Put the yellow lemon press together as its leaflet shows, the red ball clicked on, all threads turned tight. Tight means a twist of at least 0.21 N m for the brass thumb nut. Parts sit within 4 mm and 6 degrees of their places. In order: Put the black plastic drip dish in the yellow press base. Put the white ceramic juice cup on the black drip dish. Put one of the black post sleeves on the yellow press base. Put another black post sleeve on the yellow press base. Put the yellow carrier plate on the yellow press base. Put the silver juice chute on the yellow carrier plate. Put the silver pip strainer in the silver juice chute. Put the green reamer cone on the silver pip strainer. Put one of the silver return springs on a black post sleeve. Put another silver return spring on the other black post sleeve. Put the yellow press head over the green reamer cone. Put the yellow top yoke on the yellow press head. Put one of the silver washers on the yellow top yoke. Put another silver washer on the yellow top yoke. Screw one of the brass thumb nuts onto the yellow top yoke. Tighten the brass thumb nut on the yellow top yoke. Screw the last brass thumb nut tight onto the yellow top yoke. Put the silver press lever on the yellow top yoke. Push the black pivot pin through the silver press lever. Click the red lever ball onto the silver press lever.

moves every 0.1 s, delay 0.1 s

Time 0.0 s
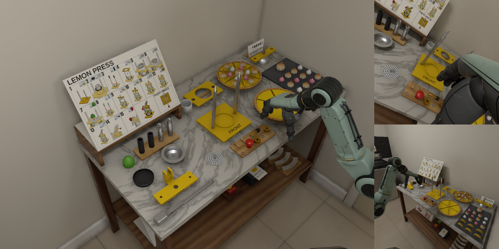C545 R578719463500600500444500583115t519487648i527625649m505626650r484626645e646725409

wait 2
Ri501500500m501500500r500488501
Ri502500500m502500500r500451492
Ri503500500m502500500r502430465
Rm502500500r503440438
Rr504472444
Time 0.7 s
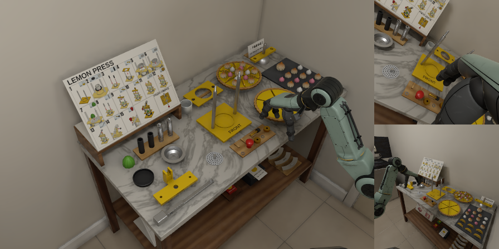C545 R578719463500600500444500583115t519487648i530625649m507626650r484563624e646725409

hold
hold
R499500499i500499500
R497500495500499500500t500504501i500494501m500496500
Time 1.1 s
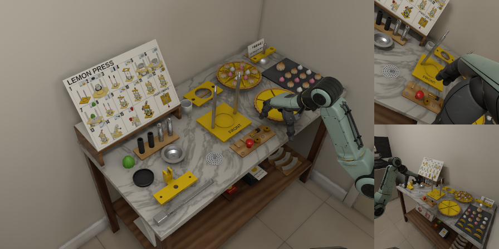C545 R578719463500600500444500583115t519487647i530625649m508626650r487549580e646725409

R493500488500497500500t500507501i500493501m500493500
R488500478500494500500t500508501i500494500m500490500
R483500470500492500500t500506500i500496500m500495500
R478500463500490500500t500501500i501500500m501500500
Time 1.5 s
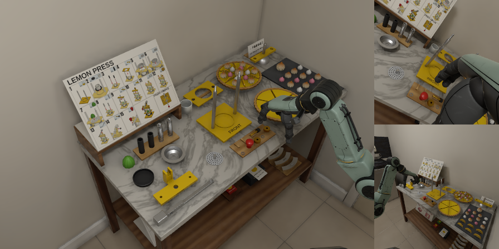C545 R573719455500600500438500578102t520496649i530616650m508617650r487549580e646726406

R475500458499489500500t500509501i500496501m500496500r500500498
R474500456499488500500t500501500i500499500m500498500r499500500
R474500456499488500500t500506501i500498500m500497500r500500499
R474500457499488501500t500497499r500500501
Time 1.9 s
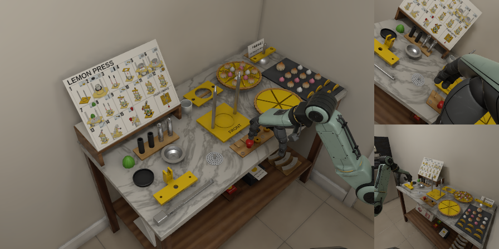C545 R563719438501600500427500568095t520500649i530614650m508615650r486549579e642725402

R474499457499488501500
R474500456500488500500
R474500457500489500500
R476500461499490501500
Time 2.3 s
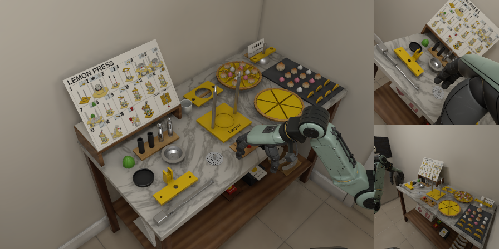C545 R550719417501600501415500552098t520497648i531614650m508614650r487549580e636724398

R480500466499491501500
R486499476499493501500
R491499485499495500500
R496500494
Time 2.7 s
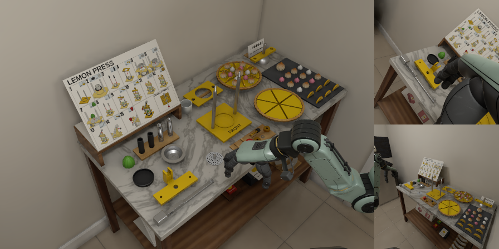C545 R544719406500600501410500544098t520497648i531614650m508614650r487549580e633723395

R499500499
hold
hold
B501500497
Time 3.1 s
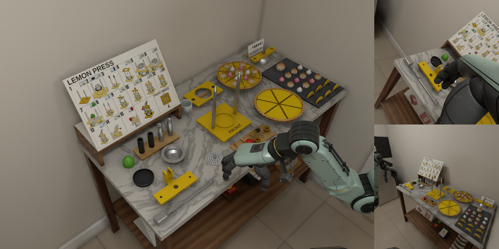C545 R543719405501600500409500542098t520497648i531614650m508614650r487549580e632722395

B504500490
B509500479
B514500468
R500501503 B518499458
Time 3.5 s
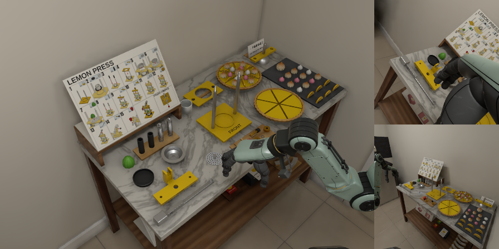C545 R543718413500600501411500546098t520497648i531614650m508614650r487549580e632722401

B521499450
B523499445
B525499441
B526498439
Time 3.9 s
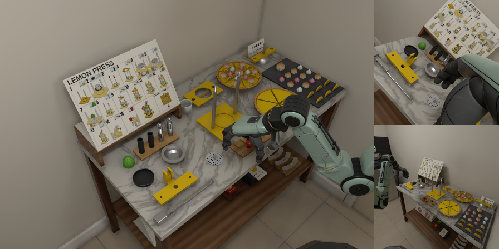C545 R546719442501600500420500560098t520497648i531614650m508614650r487549580e631723417

B526498438
B525499442
B524499446
B521499450
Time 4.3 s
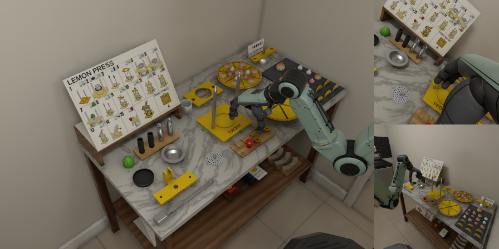C545 R556719479500600500433500575098t520497648i531614650m508614650r487549580e634723435

B518499457
B514499468
B510500478
B505500489
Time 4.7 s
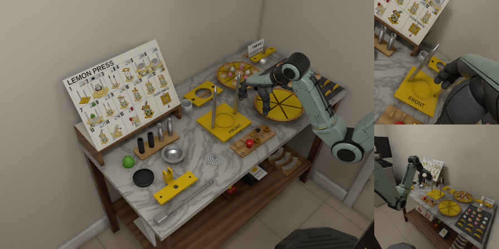C545 R563719496500600500441501581098t520497648i531614650m508614650r487549580e637723445

R499499498 B502500499
B503500510
B508500520
B512500530
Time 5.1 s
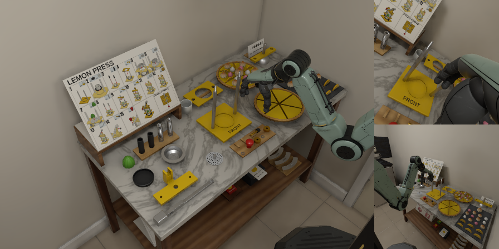C545 R562718496500600500441500580098t520497648i531614650m508614650r487549580e636722446

R499501501 B516500538
B519501546
B521501553
B523501557
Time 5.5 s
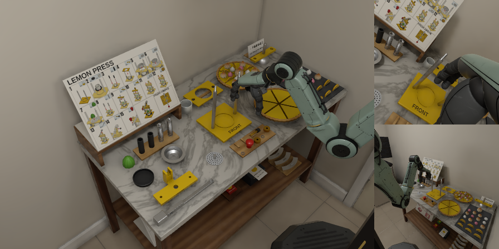C545 R551719490500600500431500572098t520497648i531614650m508614650r487549580e630722449

B525501561
B526501564
R499500500 B526502565
B526502565
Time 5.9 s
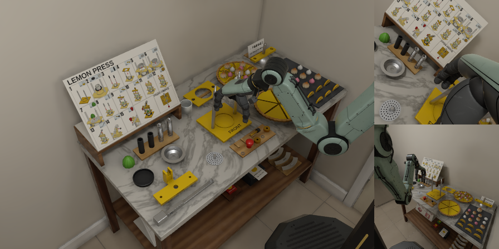C545 R536719478500600500419500559098t520497648i531614650m508614650r487549580e620722451

B526501561
B524501557
B522501554
R501500500 B519501548
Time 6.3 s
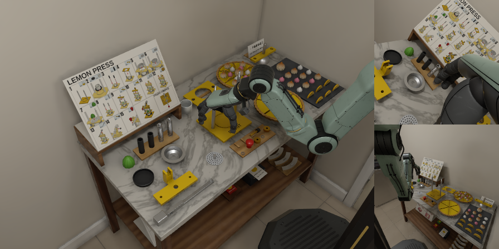C545 R523719462501600500409500542098t520497648i531614650m508614650r487549580e611722452

B516501539
B513501530
B509500521
R501500501 B505500511
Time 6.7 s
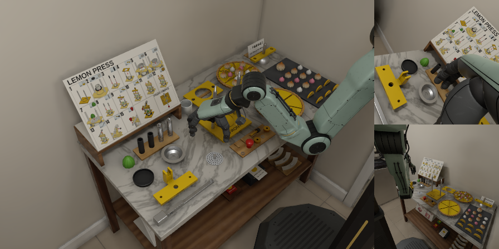C545 R517719452501600500405500532098t520497648i531614650m508614650r487549580e607722452

R501500501
hold
hold
hold
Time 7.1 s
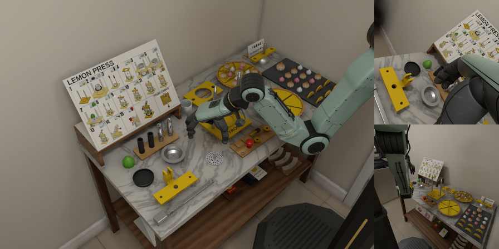C545 R517719451500600500405500531098t520497648i531614650m508614650r487549580e606723452

hold
R494504501
R488508502500500499500
R478513503499499498500
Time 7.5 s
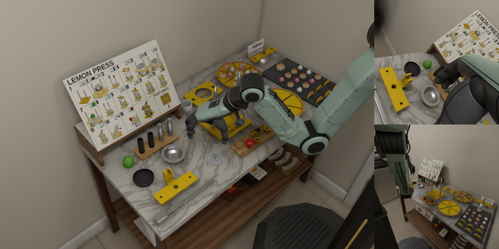C545 R515720452501600500405501531098t520497648i531614650m508614650r487549580e605722453

R470518504499499497500
R463524506499499497500m500501500
R458527506499499498500
R457527506
